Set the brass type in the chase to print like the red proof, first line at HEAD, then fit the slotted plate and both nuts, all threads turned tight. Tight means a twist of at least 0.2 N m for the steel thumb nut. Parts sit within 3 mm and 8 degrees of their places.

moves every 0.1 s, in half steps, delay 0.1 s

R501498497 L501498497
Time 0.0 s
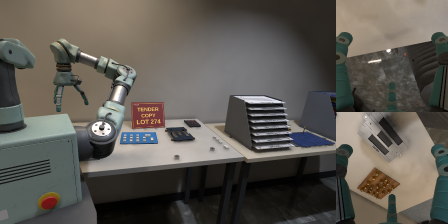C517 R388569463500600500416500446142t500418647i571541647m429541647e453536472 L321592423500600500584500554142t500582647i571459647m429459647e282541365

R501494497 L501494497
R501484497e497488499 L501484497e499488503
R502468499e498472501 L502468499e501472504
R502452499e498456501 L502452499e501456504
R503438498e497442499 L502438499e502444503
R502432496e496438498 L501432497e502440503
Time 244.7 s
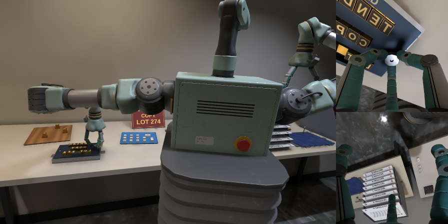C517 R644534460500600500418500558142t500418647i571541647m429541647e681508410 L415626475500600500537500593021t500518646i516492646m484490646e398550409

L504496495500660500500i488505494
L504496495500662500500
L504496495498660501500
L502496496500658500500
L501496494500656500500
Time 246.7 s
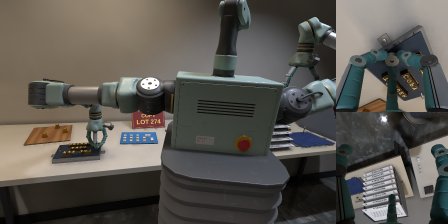C517 R644534460500600500418500558142t500418647i571541647m429541647e681508410 L415626475500600500520500402021t500518646i515491646m482490647e398547409

hold
Lt501495498i494503497m507503497
Lt500499499i498501499m502501499
Lt500501500i501499500m499500500
Lt500502500i502499500m498499500
Lt500502500i502499500
Li502499500m499499500
L501496497500490500500
L499492496499450498500i502499500
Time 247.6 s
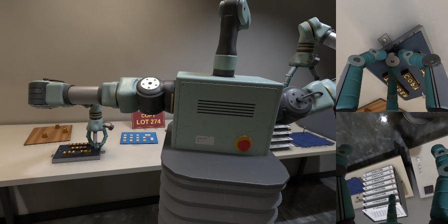C517 R644534460500600500418500558142t500418647i571541647m429541647e681508410 L415626475499600500520500402027t500522646i517490646m480489647e398547409

L499490496499404498500t500501500i502499500
L501492497500366500500
L501494497500350500500
L501496497500342500500m501499499
L501496497500340500500i501500500
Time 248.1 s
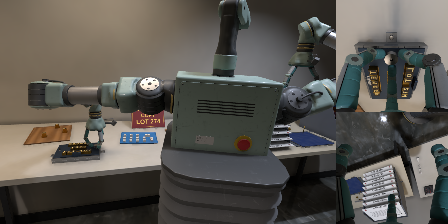C517 R644534460500600500418500558142t500418647i571541647m429541647e681508410 L415625475500600500585500448029t500522646i519489646m480489647e398548409

L501498497500340500500
L502496499500340500500
L501498497500338500500
L499496498501338502500
L499498498501338502500
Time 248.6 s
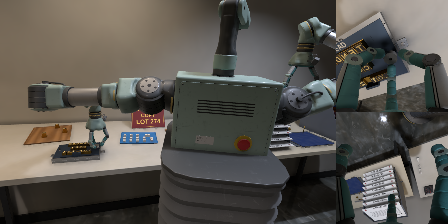C517 R644534460500600500418500558142t500418647i571541647m429541647e681508410 L415625475500600500590500543029t500522646i520489646m481488646e398549409

L501498497501340502500
L501498497500342500500
L501496497502344499500
L501496497502344499500
L501496497500342500500
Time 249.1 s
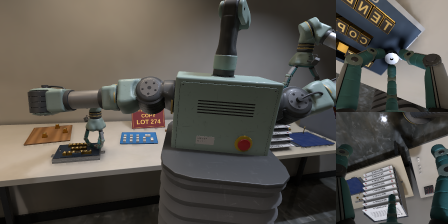C517 R644534460500600500418500558142t500418647i571541647m429541647e681508410 L415625475500600500493500600029t500522646i520489646m481488646e398554407

L501498497500340500500
L501496497500340500500
L501498497500338500500
L501496497500340500500
L501498497500338500500
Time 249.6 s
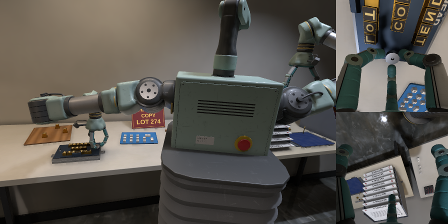C517 R644534460500600500418500558142t500418647i571541647m429541647e681508410 L415625475500600500413500549029t500523646i520489646m481488646e399559406

L501498497500340500500
L501498497500340500500
L502498499500340500500
L502496499500340500500
L502498499500340500500
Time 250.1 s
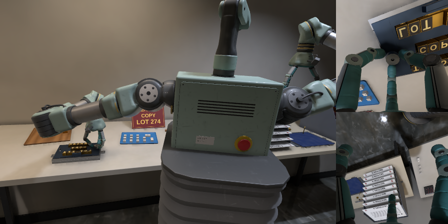C517 R644534460500600500418500558142t500418647i571541647m429541647e681508410 L415625475500600500423500436029t500523646i520489646m481488646e403572406

L501500497500340500500
L501502497500346500500e522548507
L501502497500382500500
L501500497500430500500
hold
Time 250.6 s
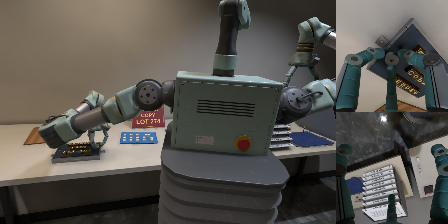C517 R644534460500600500418500558142t500418647i571541647m429541647e681508410 L415625475500600500505500400030t500523646i520489646m481488646e407580406

hold
hold
hold
Lt500496500i496502500m503502500
hold
Lt500496500i496502500m501501500
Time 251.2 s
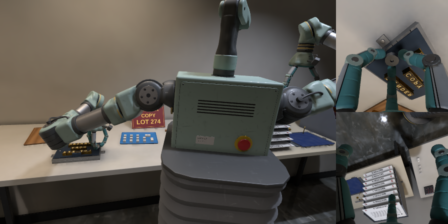C517 R644534460500600500418500558142t500418647i571541647m429541647e681508410 L415625475500600500509500400025t500520646i518490647m481489647e407581406

Li496502500m499500500
Lt500501500i496502500
Lt500498499i497502498m504503498
Lt500495498i494504497m509505497
Li495503497m507504498
L499498498500518500500t500495498i494503497m507504497e491482501
L501498497500564500500t500494498i492504496m508504497e475446495
L501498497500610500500e462408497
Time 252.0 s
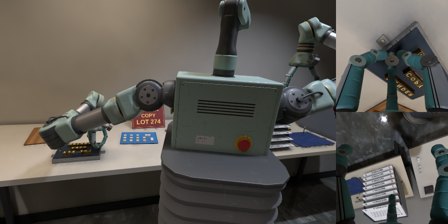C517 R644534460500600500418500558142t500418647i571541647m429541647e681508410 L415625475500600500505500400022t500519646i515491646m482490646e407580406

L501498497500642500500i492505496
L502498499500654500500t500493497i491506495m510504496
L502498499500658500500t500494497i492505496m509504496
L502498499500660500500m509503496
L502498499500660500500
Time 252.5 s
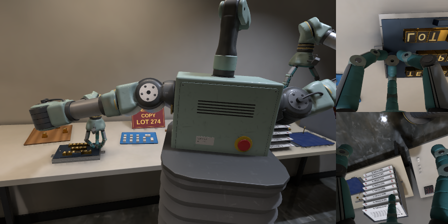C517 R644534460500600500418500558142t500418647i571541647m429541647e681508411 L415626475499600500415499448022t500519646i515492646m482490646e400562406

L502498499500662500500t500493497
L502496499499662498500t500492497i491505496m510503496
L503496498499660498500t500490496i489506495m511504496
L503496498500658500500i489506494m511504495
L503498498500656500500i488506494
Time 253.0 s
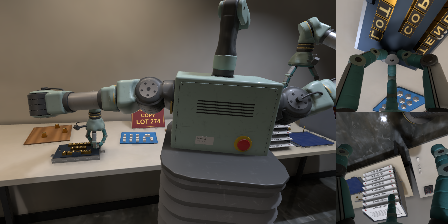C517 R644534460500600500418500558142t500418647i571541647m429541647e681508411 L415626475500600500410500543021t500519646i516492646m483491646e398554408

L503498498500656500500
L503496498500658500500
L503496498500660500500
L504496495500660500500
L504498495500662500500
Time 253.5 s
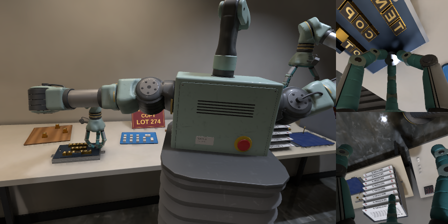C517 R644534460500600500418500558142t500418647i571541647m429541647e681508410 L415626475499600500496500600021t500518646i516492646m484490645e398551409

L504496495500660500500
L502498496499662498500
L502496496499660498500
L502498496498660501500
L502498496500660500500
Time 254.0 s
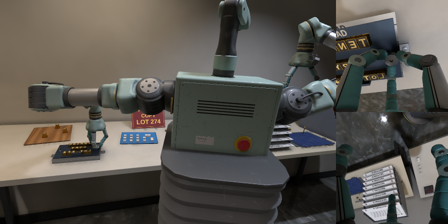C517 R644534460500600500418500558142t500418647i571541647m429541647e681508410 L415626475500600500592500539021t500517646i516491646m484489646e398549409

L502496496500662500500
L502496496500662500500
L501498497500662500500
L501498497500650500500
L501496497500614500500
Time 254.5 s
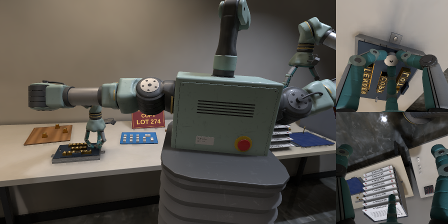C517 R644534460500600500418500558142t500418647i571541647m429541647e681508410 L415626475500600500583500444021t500517646i515491646m483489646e398548409

L501496497500576500500t501493497m511505496
L501496497500548500500t501495498i491506496m507503498
L501498497500536500500i491506495m507503497
L501498497500532500500t501495498m508503497
L501498497500530500500t501495498
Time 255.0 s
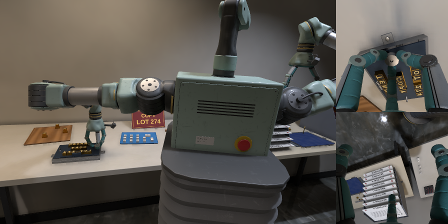C517 R644534460500600500418500558142t500418647i571541647m429541647e681508410 L415626475500600500546500411021t500518646i515491646m482489646e398548409

L501498497500530500500
L501498497500530500500
L501496497501532502500
L501498497501530502500e498484511
L502498499500522500500
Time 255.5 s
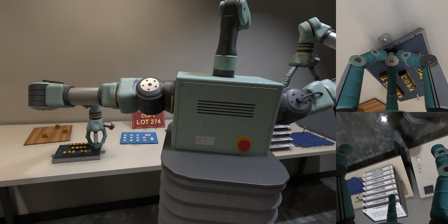C517 R644534460500600500418500558142t500418647i571541647m429541647e681508410 L415626475500600500526500404022t500518646i515491646m482489646e398548409

hold
hold
Lt501494497m509503496
Lt501493497i490507495m511503496
Lt501492496i489507494m512504495
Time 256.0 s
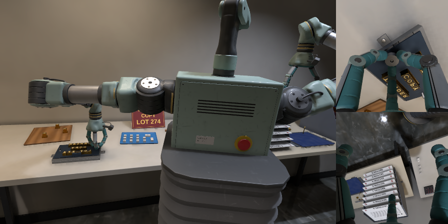C517 R644534460500600500418500558142t500418647i571541647m429541647e681508410 L415626475500600500519500402021t500518646i515491646m482490646e398546410

Lt500496498i494504497m506502498
Lt500500501i500499500m500500501
Lt500502500i501499500m499499500
Lt500502500i502499500m498499500
hold
Lt500501500
L501496497500474500500
L501492497500428500500
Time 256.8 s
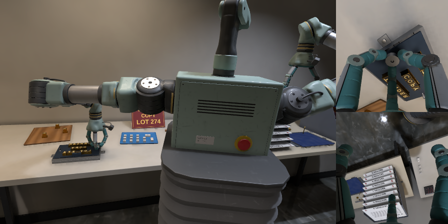C517 R644534460500600500418500558142t500418647i571541647m429541647e681508410 L415626475500600500521500402027t500521646i517490646m480489647e398546410

L501490497500382500500
L501492497500354500500t500501500i502499500m501500500
L499494498501344502500
L499498498501340502500t500501500
L501498497501338502500
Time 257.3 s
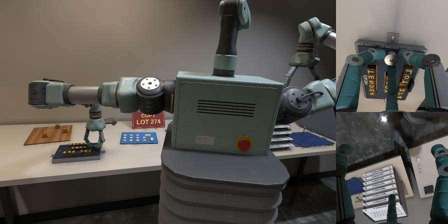C517 R644534460500600500418500558142t500418647i571541647m429541647e681508410 L415625475500600500585500447028t500522646i519489646m480488647e398547409

L501498497502338499500t500501500
L501496497502338499500
L501496497502340499500
L501496497500340500500
L501496497500340500500
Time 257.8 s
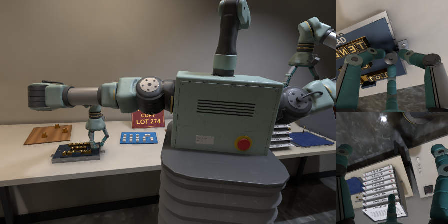C517 R644534460500600500418500558142t500418647i571541647m429541647e681508410 L415625475500600500579500561029t500523646i519489646m480489647e398549408

L501498497500338500500
L501498497500338500500e501502504
L501498497500338500500
L501498497500340500500
L501496497500340500500
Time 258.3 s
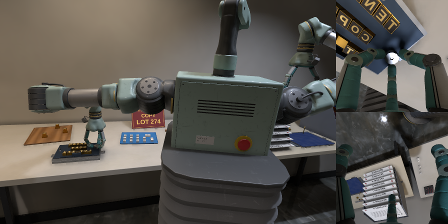C517 R644534460500600500418500558142t500418647i571541647m429541647e681508410 L415625475500600500491500600029t500523646i519489646m480489647e398550408

L501496497500340500500
L501496497500338500500
L501498497500338500500e502516499
L501498497500338500500
L501498497500340500500
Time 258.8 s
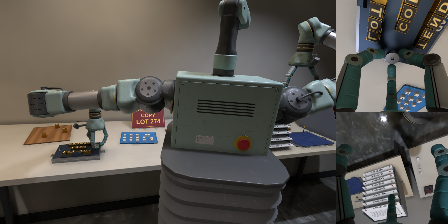C517 R644534460500600500418500558142t500418647i571541647m429541647e681508410 L415625475500600500407500537029t500523646i519489646m480489647e398554407

L501496497500340500500
L501496497501340502500
L501496497500338500500
L501496497500338500500
L502498499500338500500
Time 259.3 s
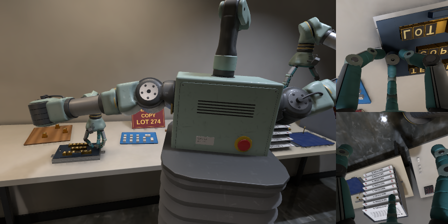C517 R644534460500600500418500558142t500418647i571541647m429541647e681508410 L415625475500600500433500426029t500523646i519489646m480489647e400563406

L501502497500340500500
L502504499500366500500
L501502497500412500500
hold
hold
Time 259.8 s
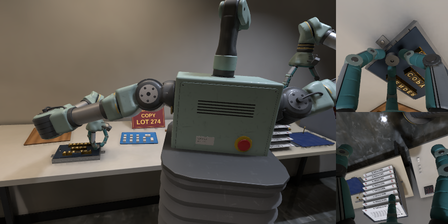C517 R644534460500600500418500558142t500418647i571541647m429541647e681508410 L415626475500600500506500400029t500523646i519489646m480488647e403571406

L501498497
hold
Lt500496500i497502500m504502500
Lt500495500m504503500
Li497502500m500501500
Lt500495500i496502500m499500499
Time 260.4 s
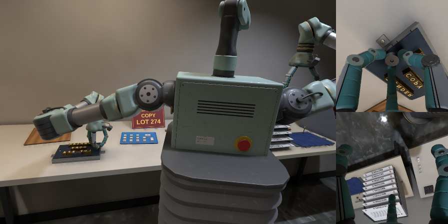C517 R644534460500600500418500558142t500418647i571541647m429541647e681508410 L415626475500600500509500400024t500519647i517490646m482489647e403572406

Lt500501500
Lt500498499i498501499m505503498
Lt500494497i494504496m511506496
Lt500492497i493505496m512507496
L501498497500508500500t500493497m510506496
L501496497500550500500
L501496497500598500500i492504496
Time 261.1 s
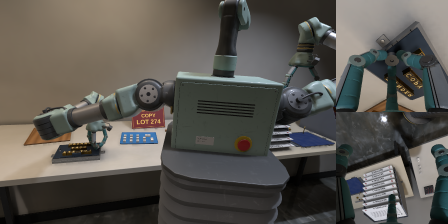C517 R644534460500600500418500558142t500418647i571541647m429541647e681508410 L415626475500600500508500400022t500518646i516491646m482490647e403572406

L501496497500636500500t500493497i492505496
L501498497500652500500
L502498499500658500500m511505496
L502496499500660500500i492506496
L502496499500660500500t500492497
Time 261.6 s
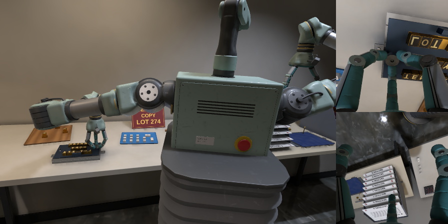C517 R644534460500600500418500558142t500418647i571541647m429541647e681508410 L415626475499600500425499434021t500518646i515491646m482490647e399560407

L502498499500660500500t500491496m511505495
L502498499500660500500t500490495i490506495m512506494
L503498498500662500500
L503496498500662500500
L503496498500662500500m511506495
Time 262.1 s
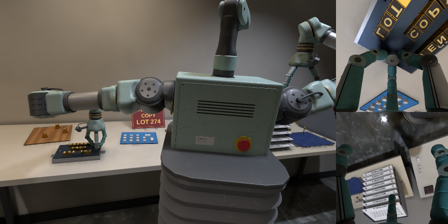C517 R644534460500600500418500558142t500418647i571541647m429541647e681508411 L415626475499600500404499527021t500518646i516492646m483491646e398554408

L503496498500662500500
L503496498500660500500
L503496498500660500500
L503496498500660500500
L503496498500662500500i488506494m510507495
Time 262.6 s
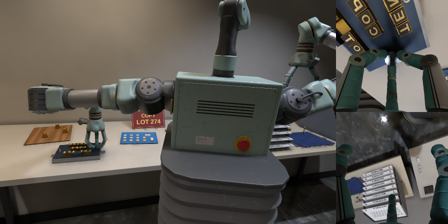C517 R644534460500600500418500558142t500418647i571541647m429541647e681508410 L415626475500600500491500600021t500518646i516492646m484490646e398550409

L503496498500662500500
L502496496500662500500
L502496496500660500500
L502496496500660500500
L502496496500660500500
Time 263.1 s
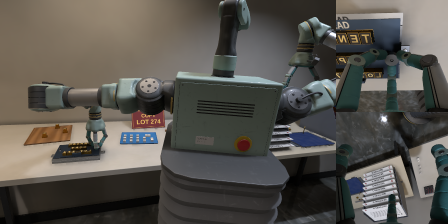C517 R644534460500600500418500558142t500418647i571541647m429541647e681508410 L415626475500600500579500562021t500518646i516491646m484490646e398549409

L503496498500662500500
L502496496500662500500
L502496496500662500500e501502502
L502496496500654500500
L502496496500622500500
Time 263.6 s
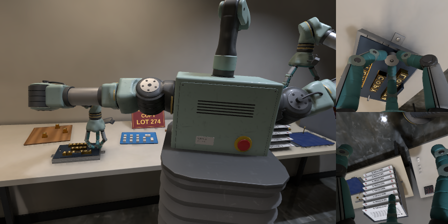C517 R644534460500600500418500558142t500418647i571541647m429541647e681508410 L415626475500600500590500457021t500517646i516490646m483490646e398548409

L502496496500582500500
L502496496500552500500
L502496496500536500500i489509494
L502496496500532500500
L501496497500530500500
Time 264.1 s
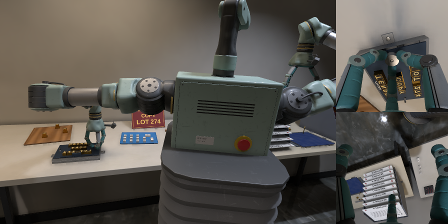C517 R644534460500600500418500558142t500418647i571541647m429541647e681508410 L415626475500600500549500413021t500517646i515490646m483490647e398549409

L501496497500530500500
L501496497500530500500
L502496496500530500500
L501496497500530500500e497484507
L502496496500524500500
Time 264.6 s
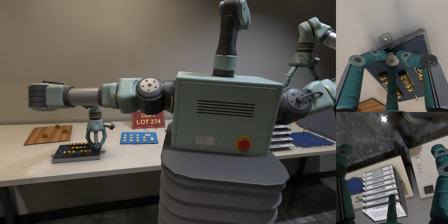C517 R644534460500600500418500558142t500418647i571541647m429541647e681508410 L415626475500600500530500405021t500518646i515491646m483490646e398549409

L503496498500516500500e499480513
hold
hold
hold
Lt500491496i490509494m513506494
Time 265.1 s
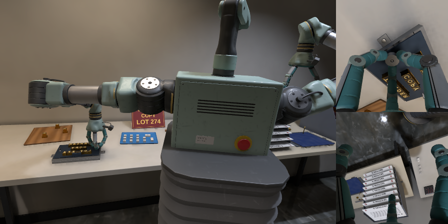C517 R644534460500600500418500558142t500418647i571541647m429541647e681508410 L415626475500600500519500402021t500518646i515491646m482490647e398546410

Lt500493498i493507496m510504496
Lt500498499i497502499m503502499
Lt500501500i501499500m499500500
Lt500502500i502499500m498499500
L501498497t500503500i503499500m498499500
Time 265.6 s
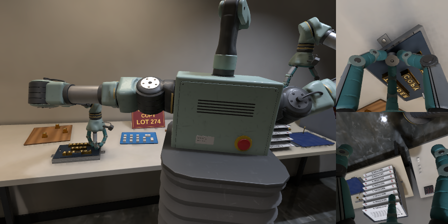C517 R644534460500600500418500558142t500418647i571541647m429541647e681508410 L415626475500600500519500402025t500520646i516490646m480489647e398546410

hold
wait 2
L501496497i501499500
L501492497t500501500
L502488496i502499500
Lt500501500
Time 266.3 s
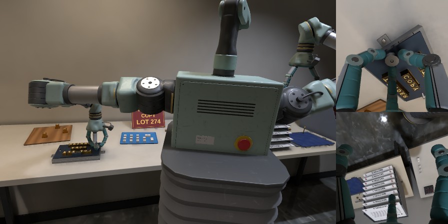C517 R644534460500600500418500558142t500418647i571541647m429541647e681508410 L415626475500600500519500402029t500522646i519489646m479489647e398546410

Lt500501500
L502494499
hold
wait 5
L503496498500498500500
L504494499500496500500
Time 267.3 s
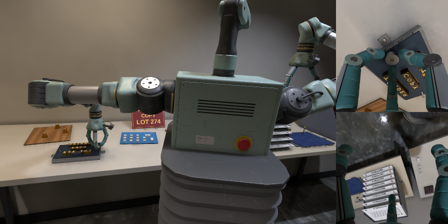C517 R644534460500600500418500558142t500418647i571541647m429541647e681508410 L416625475500600500519500402031t500523646i520488646m479489647e398546409

L504494499499494498500
L504492499501494497500m501500499
L507492500501494497500e502506499
L509490499501492497500m502500499e501508502
L510490500501492497500e501508502
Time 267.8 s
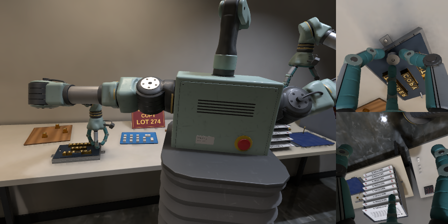C517 R644534460500600500418500558142t500418647i571541647m429541647e681508410 L417624475501600500524500403032t500523646i520488646m479488647e398547409

L510490500501490497500e502506506
L511490502499490496500e502506506
L514488503499490496500e502508506
L517486503499488496500m503501499e501504509
L518486505499488496500m505502498e502506511
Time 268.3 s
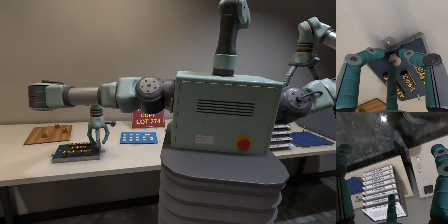C517 R644534460500600500418500558142t500418647i571541647m429541647e681508410 L419623476504600500529499404033t500523646i520488646m477486647e398549409

L519486504499486496500m503502499e502508511
L519484507499486496500m500501500e502510511
L521484505499486496500e502510511
L522484507498486494500e503510515
L524482508498486494500m500499500e503510515
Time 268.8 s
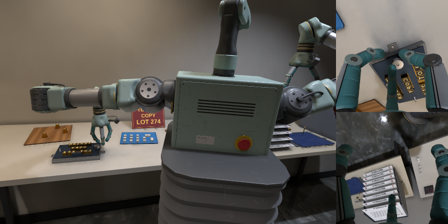C517 R644534460500600500418500558142t500418647i571541647m429541647e681508410 L423620478507600500539497408030t500523646i520488646m480489646e398551411

L526480509498486494500e502506513
L527478508498486494500e503508515
L528476510498486494500e503506519
L529476511498486494500e505510521
L531474513498486494500
